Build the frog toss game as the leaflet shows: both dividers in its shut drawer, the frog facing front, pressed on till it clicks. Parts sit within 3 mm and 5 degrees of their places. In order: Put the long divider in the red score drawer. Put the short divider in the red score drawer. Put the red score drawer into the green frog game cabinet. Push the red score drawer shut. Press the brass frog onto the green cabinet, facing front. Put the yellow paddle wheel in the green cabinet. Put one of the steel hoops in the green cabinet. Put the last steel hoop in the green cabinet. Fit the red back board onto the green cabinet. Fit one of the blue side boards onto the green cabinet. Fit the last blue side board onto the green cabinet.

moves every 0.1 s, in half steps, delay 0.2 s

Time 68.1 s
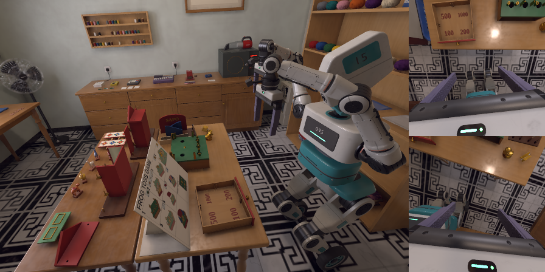C533 R579608519500600500476500597128e636570559 L562612434500600500475500597128e626570403

hold
R500496500 L500496500
R500486500e500486500 L500486500e500486500
R500472500e500470500 L500472500e501468498
R500458500e500458500 L500458500e500458500
R500448500e499454497 L500448500e498460504
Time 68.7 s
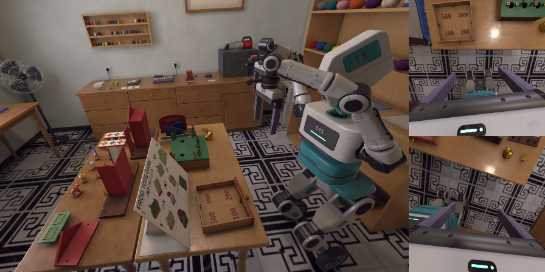C533 R579605519500600500476500597128e636567559 L562608434500600500476500597128e626567403

R500450500e499456497 L500450500e498460504
R500454500e499458497 L500454500e498460504
R500458500e500458500 L500458500e499460502
R500460500e500458500 L500460500e500458500
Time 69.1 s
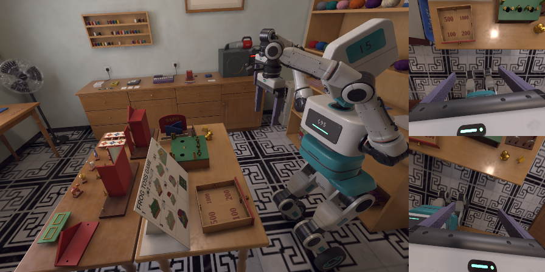C533 R579593519500600500476500597128e636557558 L563596434500600500475500597128e626558404

R500460500e500458500 L500460500e500458500
R500460500e500460500 L500458500e500460500
R500460500e500460500 L500460500e500460500
R500462500e499460502 L500464500e501460498
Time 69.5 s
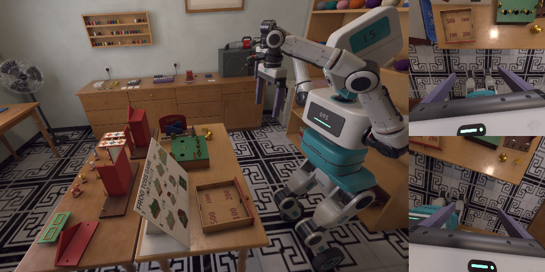C533 R579585519500600500476500597128e636548558 L563588434500600500475500597128e626549404

R500464500e501462503 L500464500e502458496
R500472500e502464505 L500470500e503456495
R500484500e502476505 L500484500e503470495
R500496500
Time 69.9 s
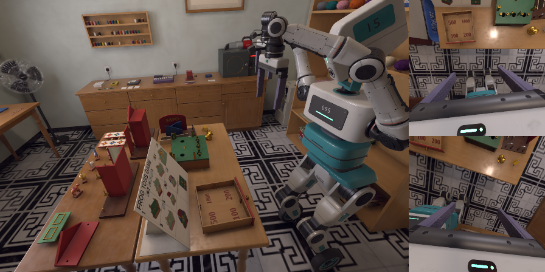C533 R579577519500600500476500597128e636539559 L563581434500600500476500597128e626540403

hold
hold
hold
hold
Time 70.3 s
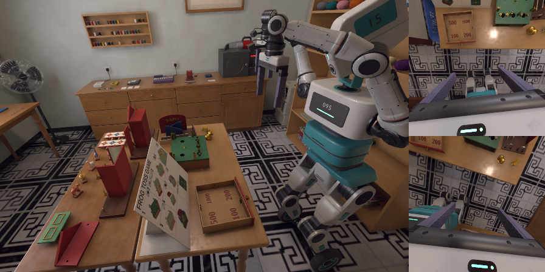C533 R579577519500600500476500597128e636539559 L562580434500600500475500597128e626538403

B503500496
B511500485
B522499471
L495502502 B533499457
R496502503 B542498445
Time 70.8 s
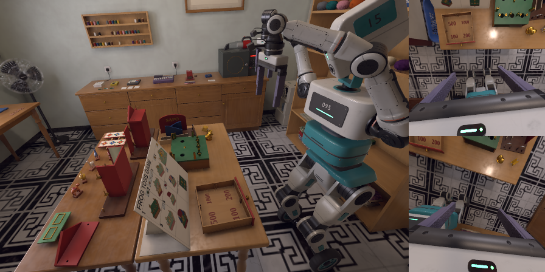C533 R579577521500600500479500598128e636538559 L559580436500600500478500598128e619538404

B548497436
L499500502 B552497431
L500500504 B554497428
B554496429
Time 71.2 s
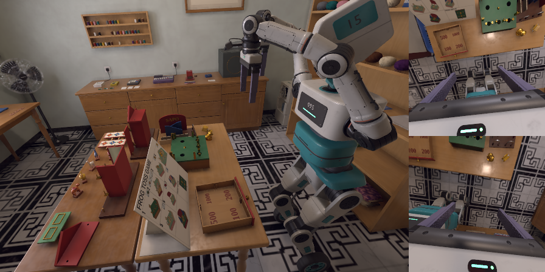C533 R572577535500600500499500600128e636539561 L535580456500600500498500600128e590539411

B551496432
B546497439
B538498449
L502498496 B529499461
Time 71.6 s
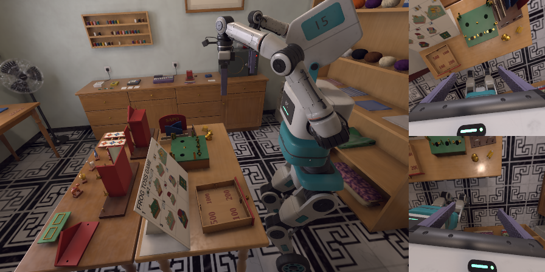C533 R567577549500600500517500599128e636539563 L518581478500600500517500599128e560539426

B518500475
B508500489
R502498496 L502498496 B501500503
B499500515
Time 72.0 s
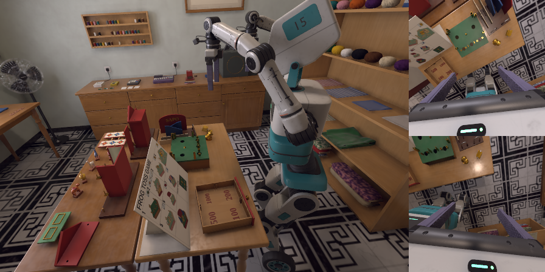C533 R566577557500600500527500596128e636539564 L509581492500600500527500596128e549539433

B499500526
R496500498 B500500536
L499500497 B501500546
R498500499 B501500555
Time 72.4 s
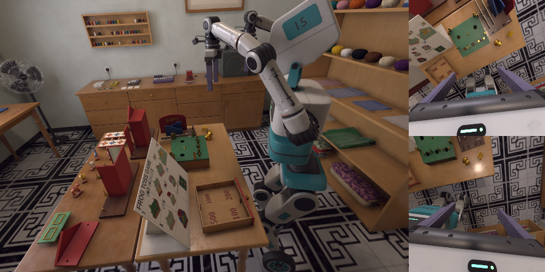C533 R562577554500600500522500598128e628538565 L508580486500600500522500598128e552539428

R498500499 B500500562
B500500568
B500500573
B500500577
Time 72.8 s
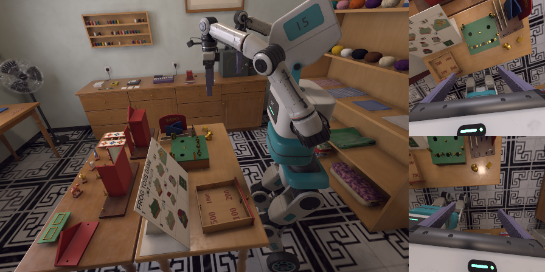C533 R543577541500600500502500600128e608538565 L505580463500600500502500600128e558538417

R498500499 B500500579
L501500498 B500500578
B500500577
B500500574
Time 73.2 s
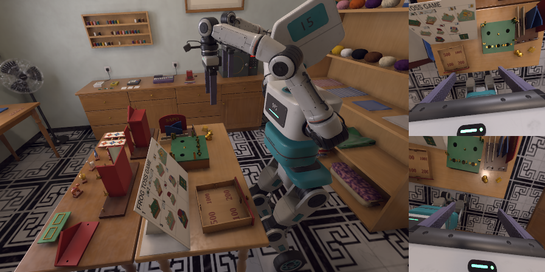C533 R527577524500600500481500598128e583538560 L506580440500600500481500598128e569538404

B500500569
B500500563
R502500501 B500500556
L499500502 B500500547
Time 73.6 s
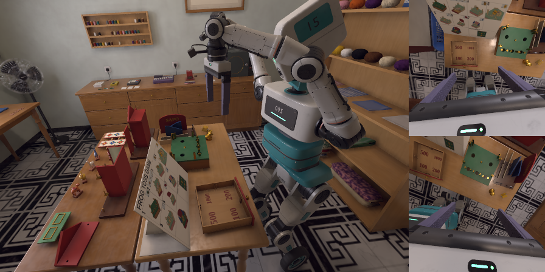C533 R515577503500600500460500592128e562538551 L512580417500600500460500592128e582538396

B500500538
B500500528
R501500503 B500500517
L499500502
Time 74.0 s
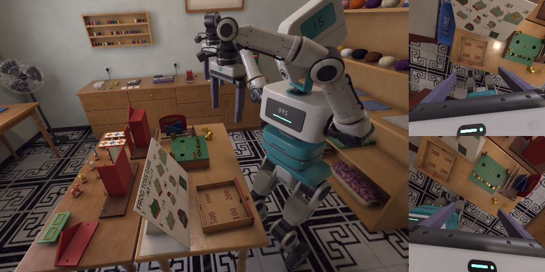C533 R509577489500600500448500585128e551538544 L519580403500600500448500585128e589538392

hold
R499500502
L500500500
R500500500
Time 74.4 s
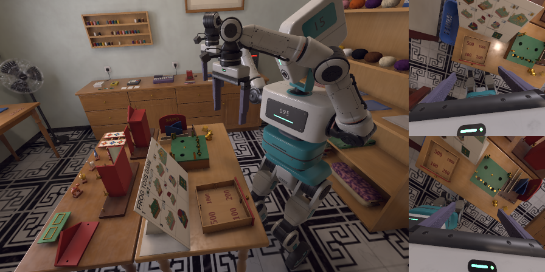C533 R509577488500600500447500584128e550538544 L519580402500600500446500584128e590539392

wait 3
R499500502500502500500
R495498506497506501500
R488496514493512501500
R483494521490518502500
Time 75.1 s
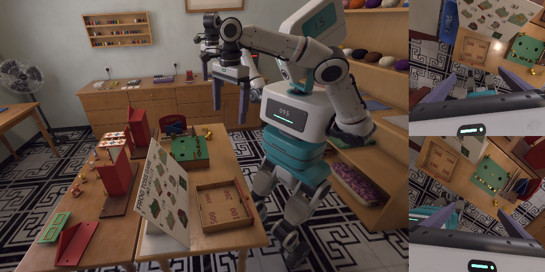C533 R508577488500600499448500586128e550539544 L520580402500600500446500584128e590539392

R478494527487526503500
R472494533483532503500e512520530
R468496542479536501500e512526535
R462498548478540500500e510532538
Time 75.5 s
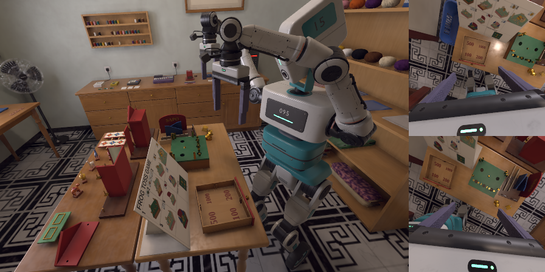C533 R504575494497599490465509593128e551543550 L520580402500600500446500584128e590539392

R459502555477544497500e509538540
R456506561473548495500e507544544
R454514564471552492500
R450522569470554489500
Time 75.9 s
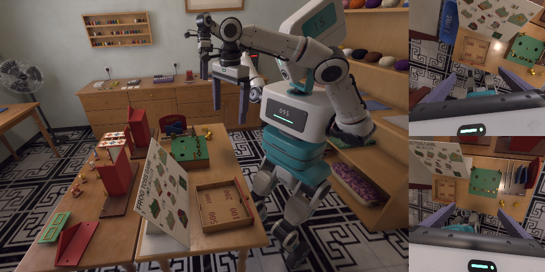C533 R495576506493596472497528596128e553551559 L520580402500600500446500584128e590539392

R448532568469556486500
R445544564469556482500
R443554559467556477500e486570531
R440566553467554472500e478574527
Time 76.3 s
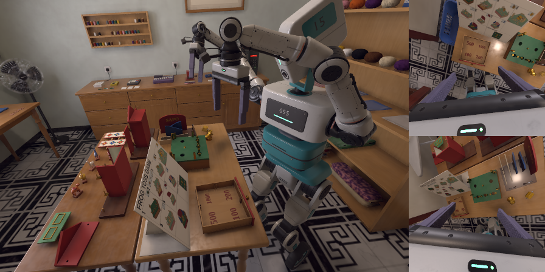C533 R482584522487586451544549575128e552565568 L520580402500600500446500584128e590538392

R439576541469552469500e472574520
R439582528472550466500e467572512
R437588513474546462500e458568503
R437592497478542460500e454564494
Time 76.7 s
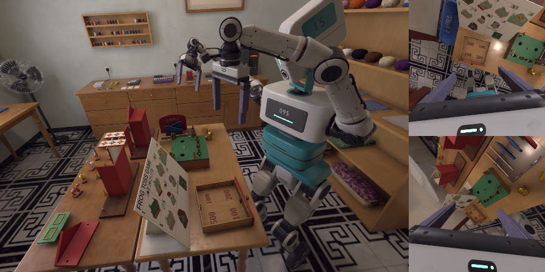C533 R470599529486577438576549543128e546581573 L520580402500600500446500584128e590539392

R436592481483540458500e451560486
R437588469488538458500e443550480
R438582458491534460500e443542476
R440574450497532462500
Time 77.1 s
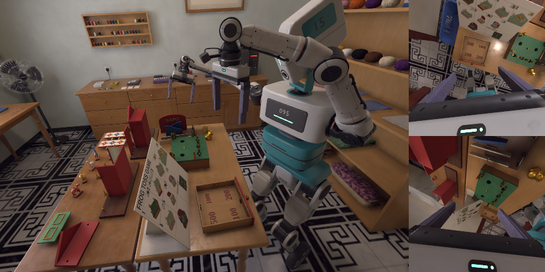C533 R455621525490571430598521507128e535594570 L519580402500600500446500584128e590539392

R441564443500532464500
R444554443505530467500e443510458 Le500500500
R446542443510530471500e446496452
R441528443515532474500e444482447 Le501500498
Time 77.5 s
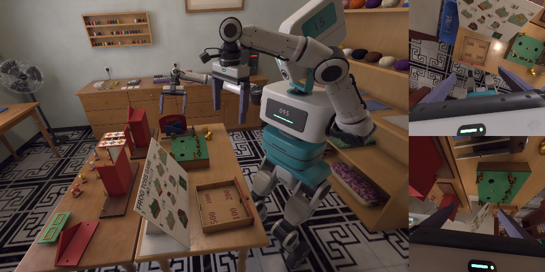C533 R444633514493573432599498488128e522600561 L519580402500600500446500584128e590539392

R446518451518532478500e452476449
R453508469521532481500e463470452
R464504486523534480500e464466455
R475500505527540478500e475462461
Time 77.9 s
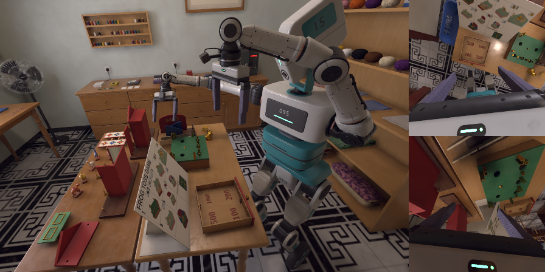C533 R433637504493583444592483464128e511595550 L519580402500600500446500584128e589539392

R489502521529544474500e478464464
R499498538531546473500e484466465
R504492545530546475500e488466467
R505482547528546480500e492466471
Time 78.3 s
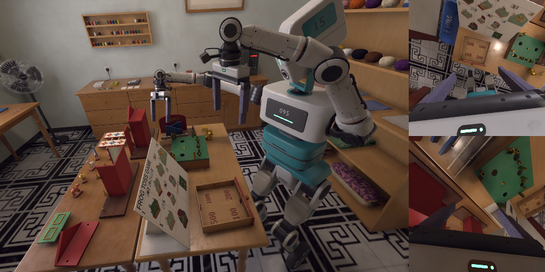C533 R429637508495594465571479433128e506587541 L519580402500600500446500584128e590538392

R506478546528544485500e495468475
R507474544526540488500e496472478
R507474539522536491500e496476480
R505474534518530496500e498478486
